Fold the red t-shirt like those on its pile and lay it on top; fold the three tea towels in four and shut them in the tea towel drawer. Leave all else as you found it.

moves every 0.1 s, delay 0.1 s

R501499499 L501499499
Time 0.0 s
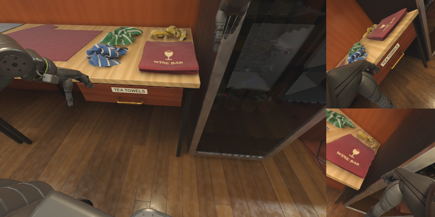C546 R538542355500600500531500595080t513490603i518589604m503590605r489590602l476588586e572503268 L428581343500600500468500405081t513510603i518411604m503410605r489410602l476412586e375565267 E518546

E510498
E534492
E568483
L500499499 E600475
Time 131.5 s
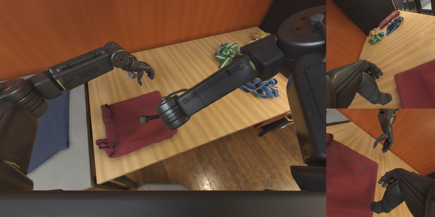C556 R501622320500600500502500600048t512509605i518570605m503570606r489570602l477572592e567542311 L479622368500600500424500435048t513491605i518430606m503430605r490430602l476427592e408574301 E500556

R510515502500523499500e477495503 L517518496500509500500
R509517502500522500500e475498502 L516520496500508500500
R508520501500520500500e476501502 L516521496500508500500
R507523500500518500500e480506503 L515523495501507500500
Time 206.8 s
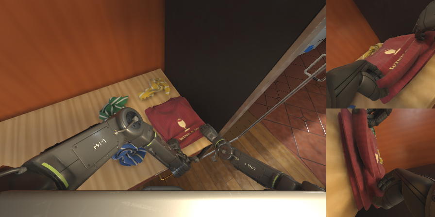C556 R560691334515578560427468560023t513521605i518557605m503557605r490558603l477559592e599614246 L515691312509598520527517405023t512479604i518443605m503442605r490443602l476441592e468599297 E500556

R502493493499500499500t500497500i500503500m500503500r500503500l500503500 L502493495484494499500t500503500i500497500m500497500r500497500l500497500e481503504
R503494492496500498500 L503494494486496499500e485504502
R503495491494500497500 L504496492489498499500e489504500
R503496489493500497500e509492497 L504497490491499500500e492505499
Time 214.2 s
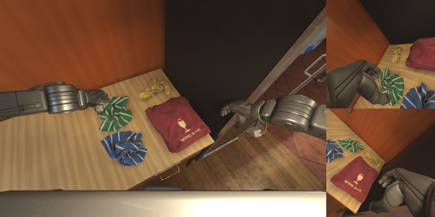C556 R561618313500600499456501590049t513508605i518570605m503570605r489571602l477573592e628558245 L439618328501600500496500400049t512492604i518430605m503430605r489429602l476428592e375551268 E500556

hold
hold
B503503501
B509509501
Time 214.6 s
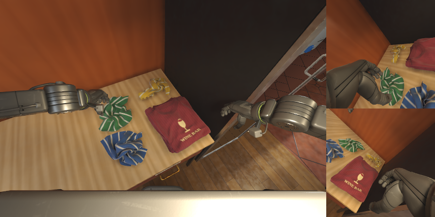C556 R561618313500600499456501590049t513508605i518570605m503570605r489571602l477573592e628558245 L439618328501600500496500400049t512492604i518430605m503430605r489429602l476428592e375551268 E500556

B514514500
B512512500
B504507500
B496509500
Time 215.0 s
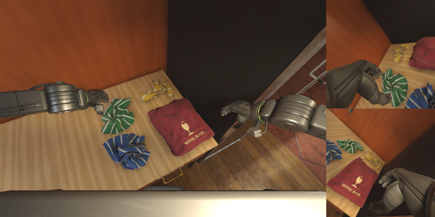C557 R561618313500600499456501590049t513508605i518570605m503570605r489571602l477573592e629558243 L439619328501600500496500400049t512492604i518430605m503430605r489429602l476428592e376551267 E500556

R505498492 B489519500
B483531500
B479540500
B476548501
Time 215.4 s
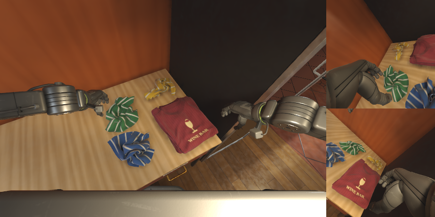C556 R560618312499600500456500590049t513508605i518570605m503570605r489571602l477573592e626557245 L438617327500600500496500400049t512492604i518430605m503430605r489429602l476428592e373551268 E500556

B473553501
B471556500
B471557500
B472555501
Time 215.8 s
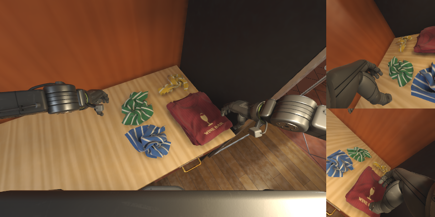C556 R561618313500600499456501590049t513508605i518570605m503570605r489571602l477573592e632558246 L439619328501600500496500400049t512492604i518430605m503430605r489429602l476428592e379551268 E500556

B473551501
B476545501
B481537500
B486527500
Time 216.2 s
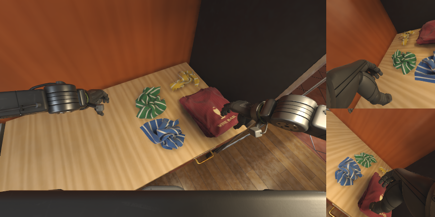C556 R562618313501600500456501590049t513508605i518570605m503570605r489571602l477573592e631558247 L439618329501600500496500400049t512492604i518430605m503430605r489429602l476428592e378551270 E500556

B491517500
hold
hold
hold
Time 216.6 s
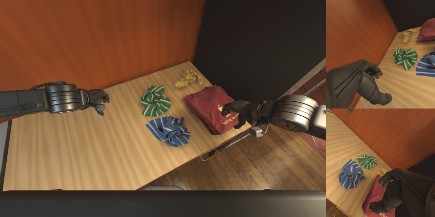C556 R562618313501600500456501590049t513508605i518570605m503570605r489571602l477573592e629558245 L440618329501600500496500400049t512492604i518430605m503430605r489429602l476428592e377551269 E500556

hold
hold
hold
hold
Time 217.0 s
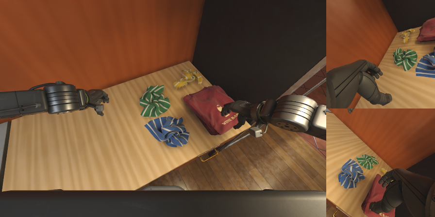C556 R561618313500600499456501590049t513508605i518570605m503570605r489571602l477573592e627558244 L439618328501600500496500400049t512492604i518430605m503430605r489429602l476428592e375551268 E500556

hold
hold
hold
hold
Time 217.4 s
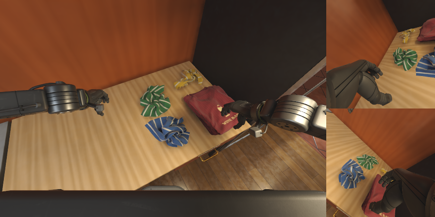C556 R561618313500600499456501590049t513508605i518570605m503570605r489571602l477573592e628558245 L439618328501600500496500400049t512492604i518430605m503430605r489429602l476428592e375551268 E500556

hold
hold
R499501499 L499501499
R500505499e500506501 L500505499e500505501
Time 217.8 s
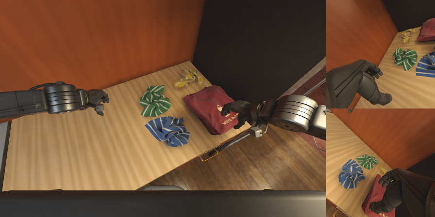C556 R561618313500600499456501590049t513508605i518570605m503570605r489571602l477573592e628558245 L439618328501600500496500400049t512492604i518430605m503430605r489429602l476428592e375551268 E500556

R500511499e500512501 L500511499e500511501
R500517499e500519500 L500517499e500518500
R500523499e500524500 L500523499e500524501
R500529499e500528501 L500529499e501528502
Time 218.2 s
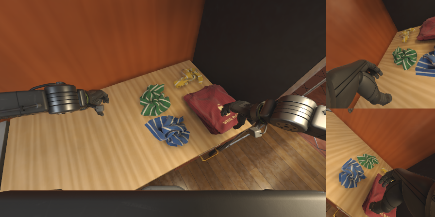C556 R561618313500600499456501590049t513508605i518570605m503570605r489571602l477573592e627557245 L439619328501600500496500400049t512492604i518430605m503430605r489429602l476428592e375550268 E500556

R500532499e500529501 L500532499e501529502
R500531499e500529501 L500531499e501528502
R500529499e500528501 L500529498e500527501
R500526499e500527500 L500526498e500526500
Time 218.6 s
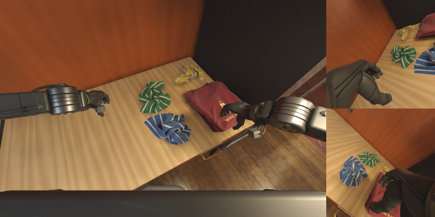C556 R561620313500600499456501590049t513508605i518570605m503570605r489571602l477573592e628558245 L439620328501600500496500400049t512492604i518430605m503430605r489429602l476428592e375550268 E500556

R500526498e500527500 L500526498e500527500
R500527498e500528500 L500527499e500527501
R500527499e500529500 L500527499e500528501
R500527499e500529501 L500527499e500528501
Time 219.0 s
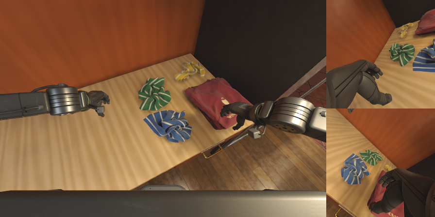C556 R561620313500600499456501590049t513508605i518570605m503570605r489571602l477573592e628557245 L439620328501600500496500400049t512492604i518430605m503430605r489429602l476428592e375550269 E500556

R500526499e500529501 L500527499e500528500
R500529499e500530501 L500529499e500529501
R500528499e500530501 L500528499e500529500
R500530499e500530501 L500529499e500530501
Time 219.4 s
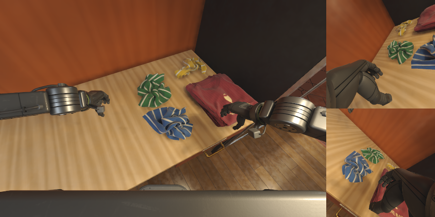C556 R561620313500600499456501590049t513508605i518570605m503570605r489571602l477573592e628557245 L439620328501600500496500400049t512492604i518430605m503430605r489429602l476428592e375550269 E500556

R499527499e500529501 L500527499e500528500
R499528499e500529501 L499528499e500528500
R500526499e500528500 L499527499e500527500
R500528499e500529500 L500528499e500528500
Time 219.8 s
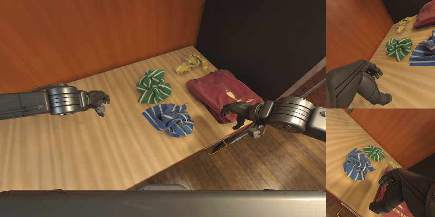C556 R561620313500600499456501590049t513508605i518570605m503570605r489571602l477573592e627558245 L439620328501600500496500400049t512492604i518430605m503430605r489429602l476428592e375550269 E500556

R500527499e500529500 L500527499e500529500
R500528499e500529500 L500528499e500529500
R500526499e500528500 L500526499e500528500
R500522499e500526499 L500522499e500526499
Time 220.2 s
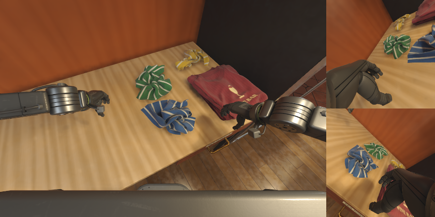C556 R561620313500600499456501590049t513508605i518570605m503570605r489571602l477573592e628557245 L439620328501600500496500400049t512492604i518430605m503430605r489429602l476428592e375550268 E500556

R500515499e500520499 L500515499e500520499
R500509499
L500503499
hold
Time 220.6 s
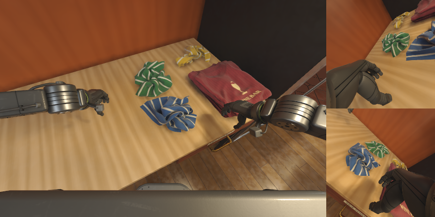C556 R561618313500600499456501590049t513508605i518570605m503570605r489571602l477573592e628558245 L439618328501600500496500400049t512492604i518430605m503430605r489429602l476428592e375551268 E500556

hold
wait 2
E495495
E480477
E455448
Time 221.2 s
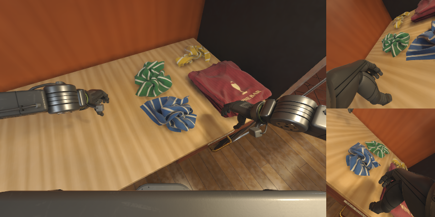C556 R561618313500600499456501590049t513508605i518570605m503570605r489571602l477573592e628558245 L439618328501600500496500400049t512492604i518430605m503430605r489429602l476428592e375551268 E500556

E427416
E402387
L500500499 E382364
E369350
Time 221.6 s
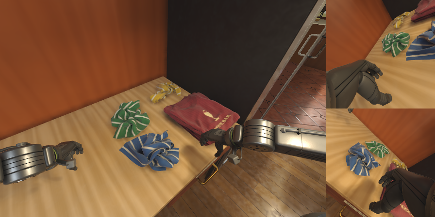C539 R538624325500600499434501575049t513508605i518570605m503570605r489571602l477573592e620564276 L416624307501600500522500403049t512492604i518430605m503430605r489429602l476428592e370557232 E485539

E365345
E370351
E384367
E405391
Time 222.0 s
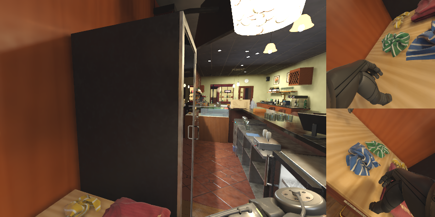C501 R481636333501600500404501527049t513508605i518570605m503570605r489571602l477573592e576576336 L388636252500600501572500430049t512492604i518430605m503430605r489429602l476428592e390569164 E452501

E433423
R501499499 E462456
hold
hold
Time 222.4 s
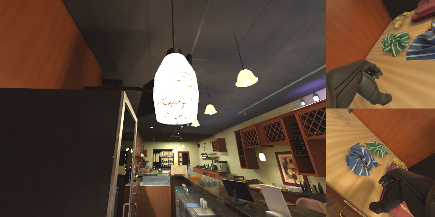C479 R448642325501600500400501493049t513508605i518570605m503570605r489571602l477573592e537582361 L388642218500600501591500458049t512492604i518430605m503430605r489429602l476428592e419575136 E432478

hold
hold
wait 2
E503503
E517519
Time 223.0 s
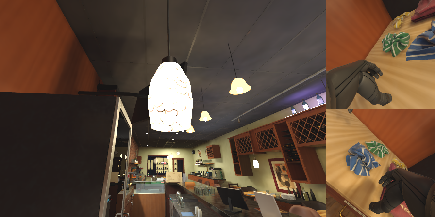C477 R447642325501600500400501491049t513508605i518570605m503570605r489571602l477573592e534582362 L388643216500600501592500460049t512492604i518430605m503430605r489429602l476428592e422575135 E431477

E541546
E569578
E596608
E618633
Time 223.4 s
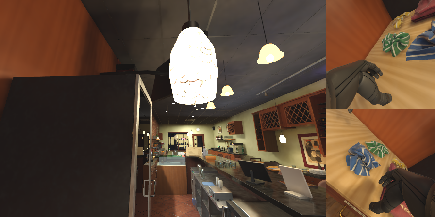C490 R464639330501600500401501510049t513508605i518570605m503570605r489571602l477573592e557579350 L386640235500600501582500443049t512492604i518430605m503430605r489429602l476428592e403572149 E442489

E632648
E637654
E632649
E619634
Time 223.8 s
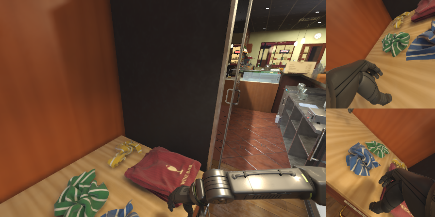C526 R520628330500600500422501562049t513508605i518570605m503570605r489571602l477573592e610568297 L404628291501600500539500408049t512492604i518430605m503430605r489429602l476428592e372561209 E474526

E598609
E569578
E539544
hold
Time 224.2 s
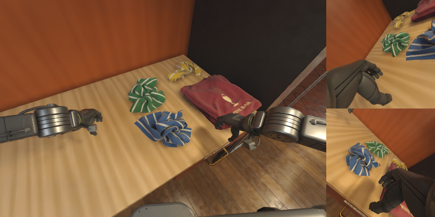C552 R558619315500600499453501588049t513508605i518570605m503570605r489571602l477573592e627559249 L435620325501600500500500400049t512492604i518430605m503430605r489429602l476428592e374552263 E498552

hold
hold
hold
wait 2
R498500502 L501500500
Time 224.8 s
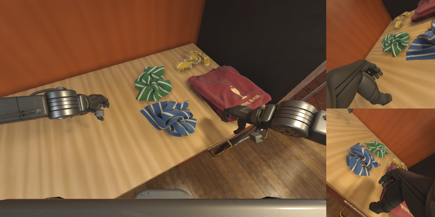C555 R561619313500600499456501590049t513508605i518570605m503570605r489571602l477573592e628558244 L439619328501600500496500400049t512492604i518430605m503430605r489429602l476428592e375552268 E500554

R496500506 L504500501500499500500
R492500513500499500500 L508500504500497500500
R488500520500498500500t500501500i500499501r500499500l500499500 L512500506500495500500t500499500r500501500l500501500
R483500528500497500500 L518500509500493500500i500501500m500501500
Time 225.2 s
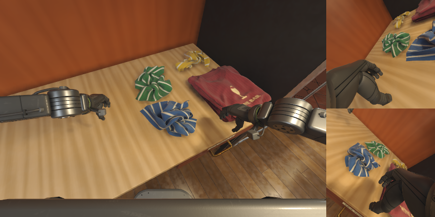C555 R560619316500600499456501590049t513508605i518571605m503570605r489571602l477573592e627561247 L440619329501600500498500400049t512492604i518430605m503430605r489429602l476428592e376551270 E500554

R479500535500496500500i500499500l500498500 L522501511500492500500t500498500i500502500m500502500r500502500l500502500
R475500540501496500500t500507500i500496500m500498500r500499500l500499500 L526502513500490500500t501492500i500504500
R473501544501495500500t500502500i500499500r500498500l500499500 L528503515500489500500t500498500i500502500m500502500r500502500
R472502544501495500500t500506500i500497500m500497500r500499500 L529505515500488500500t500493500i500504500m500503500l500501500e533497542
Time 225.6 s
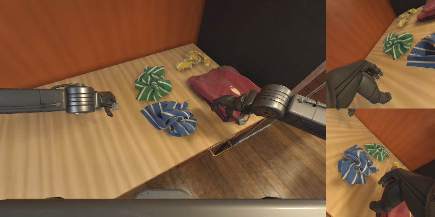C555 R553619327500600499452501588044t513512605i518568606m503569605r489570602l477571592e624571257 L447620333501600500507500400042t513487605i518433606m503432605r489431602l477430592e381550279 E500554

R472502544501494500500t500499500i500499500m500499500r500498500l500499500 L529506515500488500500t500501500i500501500m500502500r500502500l500502500
R473503541501494500500m500499500r500499500 L528507514500487500500t500501500
R475504539501494500500t500498500m500499500r500498500l500498500 L527508513501487500500t500501500i500501500m500501500r500502500l500502500e536498534
R477504535501495500500 L526509513501487500500i500501500r500502500e538495532
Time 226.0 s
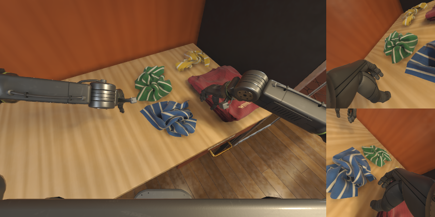C555 R545620341500600499446501584042t513512605i518567606m503567605r489568602l477570592e615580271 L456622338500600499521499402040t513487605i518434606m503434605r489433602l477432592e392550292 E500554

R478505532501495500500 L525510512500488500500t500499500i500502500m500502500r500502500l500501500e541492530
R481506529501495500500t500506499i500497499m500499499r500499500 L524511512500488500500t500493499i500504499r500502500l500501500e541492527
R482507526501494500500t500502500i500498500m500498500r500499500l500499500 L523512512500488500500t500498500i500502500m500502500r500502500e544492525
R484507523501494500500t500507500i500496500m500498500r500499500 L521512511500487500500t500492499i500505500m500503500l500502500e543493522
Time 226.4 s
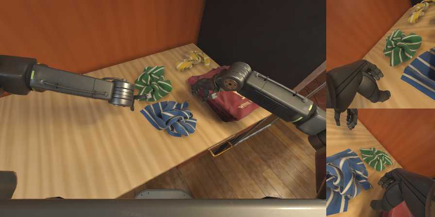C555 R538622351500600499441501581038t513515604i518565605m503566605r489566602l477568592e607584281 L464625342500600500534499406034t513483604i518438605m503436605r489435602l477433592e404548301 E500554

R485508520501495501500t500499500i500500501 L519513511501487501500t500501500i500499500m501500500e544494520
R487510517501496500500t500498500i500501500 L518516510501489500500i500499500m500501500r500501500e542496517
R489513514501497500500 L517520509500492500500e538499514
R491518511501497500500 L515523508500494500500e533509512
